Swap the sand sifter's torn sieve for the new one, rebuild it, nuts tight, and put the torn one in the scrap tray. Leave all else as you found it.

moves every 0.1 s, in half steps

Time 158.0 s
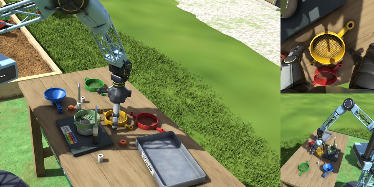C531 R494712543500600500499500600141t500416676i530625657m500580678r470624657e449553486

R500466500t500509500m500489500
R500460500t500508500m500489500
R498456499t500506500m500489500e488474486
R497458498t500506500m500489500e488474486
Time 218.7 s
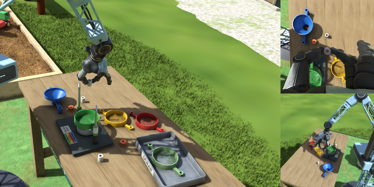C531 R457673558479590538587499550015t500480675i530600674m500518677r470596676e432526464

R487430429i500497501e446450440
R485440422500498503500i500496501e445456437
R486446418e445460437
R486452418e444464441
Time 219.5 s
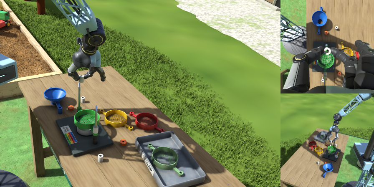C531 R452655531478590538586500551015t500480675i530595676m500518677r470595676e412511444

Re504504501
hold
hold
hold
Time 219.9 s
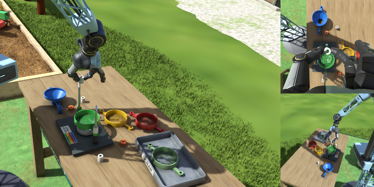C531 R452656531478590537586500551015t500480675i530595676m500518677r470595676e413512444

hold
hold
R494502511
R487504520
R484508523
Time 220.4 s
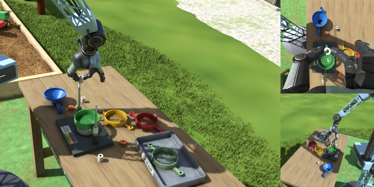C531 R452656532478590538586500551015t500480675i530595676m500518677r470595676e413512445

R486510517
R493512509
R498512503
R500512500
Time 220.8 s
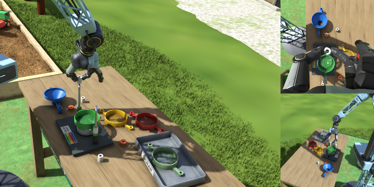C531 R449659535478590537586500551015t500480675i530595676m500518677r470595676e415513447

R500510500
hold
hold
R498500499
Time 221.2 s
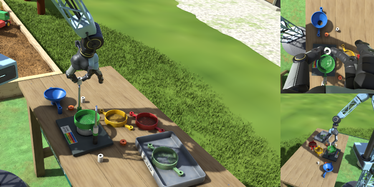C531 R449660535478590537586500551015t500480675i530595676m500518677r470595676e416513447

hold
R500504500
R500524500
R500548500
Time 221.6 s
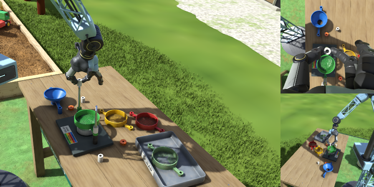C531 R449664535478590537586500551015t500480675i530595676m500518677r470595676e418515447

R500568500
R500578500
R500582500
R500582500
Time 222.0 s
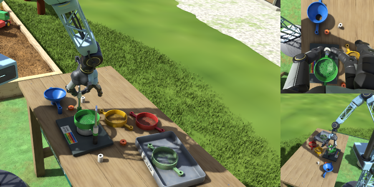C531 R449681535477590538586501551015t500479675i530595676m500517677r470595676e428525448

R500576500501500498500
R500566500
R500546500
R500526500498500499500
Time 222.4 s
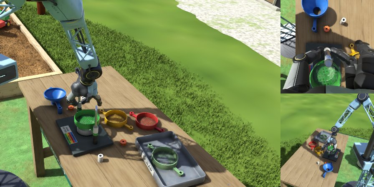C531 R449693535477590538586500551015t500479675i530595676m500517677r470595676e436535450

R500510500
hold
hold
Rt500507498m500490497
R500500500500498500500t500501500m500499500
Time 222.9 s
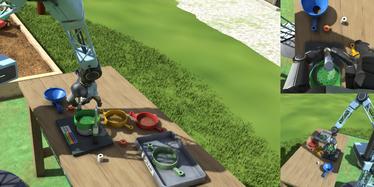C531 R449694535478590538586500551015t500479675i530595676m500517677r470595676e437535451

Rt500499500m500501500
R500500500500500500500
Rt500499499m500500499
R500498500t500499500i500502499m500501500r500502499
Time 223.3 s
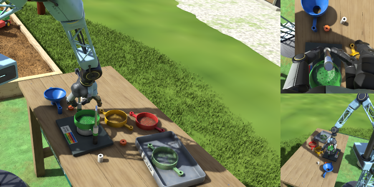C531 R449694535477590538586500552019t500477676i530595676m500519677r470595676e437535451

Rt500495500i500504498m500506500r500504498
Rt500492500i500516492m500508500r500516491
Rt500493500i500520489r500520489
Rt500497500i500516490r500520488
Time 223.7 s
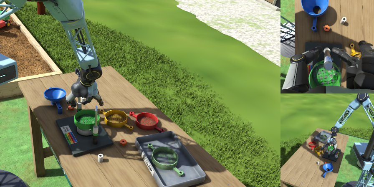C531 R449694535477590538586500552031t500471676i530608670m500526677r470608670e437535451

R500496500i500514490r500515489
R500480500i500511492r500507494
R500458500r500505496
R497428500i500504496m500500501r500505496
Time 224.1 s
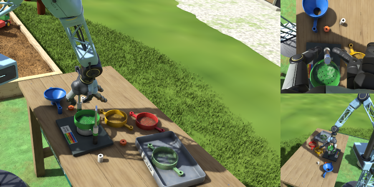C531 R450691535477590538586500552033t500471676i530622659m500527677r470619662e434532450

R500404500i500502498
R500390500r500503497
R502390501
R512408501r500503497
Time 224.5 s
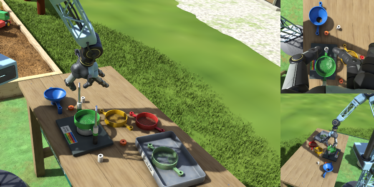C531 R450667535478590537586499552033t500471676i530625657m500527678r470622660e421517448

R520434503500498500500r500504496
R529464505498486496500
R532488507496474492500
R538510510493468489500r500505496
